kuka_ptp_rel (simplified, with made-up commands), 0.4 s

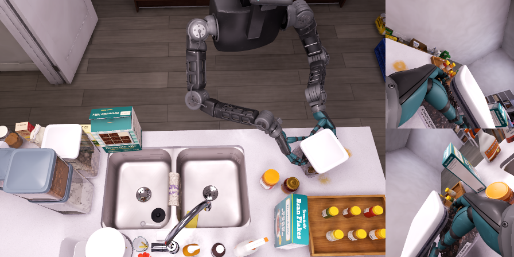R joints 43 13 -51 91 21 -42 123, 638 123 233, 24 95 -17, 88 -29 -37, 96, tips 14 0 126, 19 114 120, 2 117 122, -13 113 119. L joints 11 32 -20 120 -4 -55 137, 617 208 238, 79 -59 -16, -54 -79 28, 96, tips 14 5 125, 21 -114 120, 3 -118 122, -14 -115 119. Torso joints 461. Base. Camera 1028 -450 1515, -41 7 -91, 19 98 -1

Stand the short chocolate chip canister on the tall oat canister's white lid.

R: PTP_REL {A1 -1.58, A2 5.75, A3 7.04, A4 10.54, A5 -0.29, A6 -9.46, A7 1.82}
R: GRIP(85.4)
L: PTP_REL {A1 10.15, A2 -4.47, A3 -5.59, A4 -0.57, A5 4.52, A6 -5.95, A7 -4.30}
L: GRIP(91.8)
